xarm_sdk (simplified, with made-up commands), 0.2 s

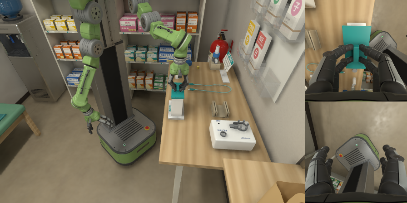R 160 -272 604, 17 23 -96, -58 -76 -29, 126, tips 18 -74 147, 18 74 147, -18 74 147, -18 -74 147. L 503 67 932, 1 -1 -100, -76 -65 0, 11, tips 19 13 146, 18 -14 146, -18 -13 146, -18 13 146. Base. Camera 982 -546 1508, -56 50 -66, 69 73 -3
right.set_servo_cartesian([160.4, -271.9, 604.3, -163.3, 0.2, -37.0])
right.set_gripper_position(850)
right.move_thumb(18.4, -73.9, 146.7)
right.move_index(18.4, 73.7, 146.7)
right.move_middle(-18.4, 73.7, 146.7)
right.move_ring(-18.4, -73.7, 146.7)
left.set_servo_cartesian([502.9, 66.9, 932.0, -179.9, -0.7, -49.1])
left.set_gripper_position(74)
left.move_thumb(18.6, 13.4, 146.0)
left.move_index(18.4, -13.6, 146.3)
left.move_middle(-18.4, -13.4, 145.9)
left.move_ring(-18.4, 13.4, 145.9)
base.move(0.0, 0.0, 0.0)

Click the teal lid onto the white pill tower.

right.set_servo_cartesian([160.6, -271.9, 604.2, -163.3, 0.2, -37.0])
right.move_thumb(18.4, -73.8, 146.7)
right.move_index(18.4, 73.6, 146.7)
right.move_middle(-18.4, 73.6, 146.7)
right.move_ring(-18.4, -73.6, 146.7)
left.set_servo_cartesian([502.4, 67.4, 930.2, -180.0, -0.6, -49.1])
left.set_gripper_position(109)
left.move_thumb(18.6, 17.0, 146.0)
left.move_index(18.4, -17.4, 146.3)
left.move_middle(-18.4, -17.2, 145.8)
left.move_ring(-18.4, 17.3, 145.8)
base.move(0.0, 0.1, 0.0)
